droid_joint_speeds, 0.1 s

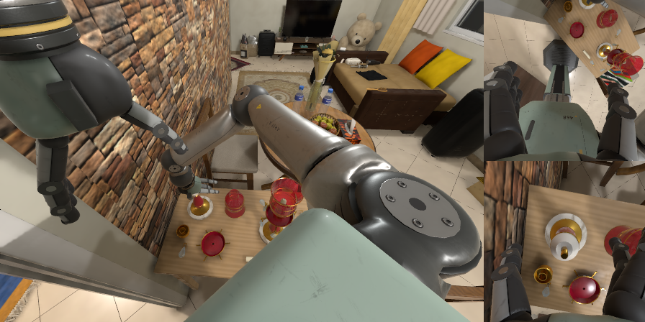R joints 89 18 -124 86 -58 -19 -83, 597 -161 166, 30 -16 -94, -47 -88 0, 126, tips 0 -76 145, 23 102 129, 0 74 146, -23 102 129. L joints 153 10 -97 106 -73 60 -79, 336 -28 671, 0 0 -100, 0 -100 0, 126, tips 0 76 145, 23 -74 147, 0 -74 147, -23 -74 147. Torso joints 854. Base. Camera 117 -51 859, 52 -42 -74, -63 -78 0

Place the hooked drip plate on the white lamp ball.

[0.00, 0.01, 0.01, 0.07, -0.02, -0.04, 0.06, 0.00, 0.000, 0.000, 0.000, 0.000, 0.000, 0.000, 0.000, 0.000, 0.000, 0.000, 0.000, 0.000, 0.00, 0.00, 0.00, 0.00, 0.00, 0.00, 0.00, 0.00, 0.000, 0.000, 0.000, 0.000, 0.000, 0.000, 0.000, 0.000, 0.000, 0.000, 0.000, 0.000, 0.000, 0.000, 0.000, 0.00]
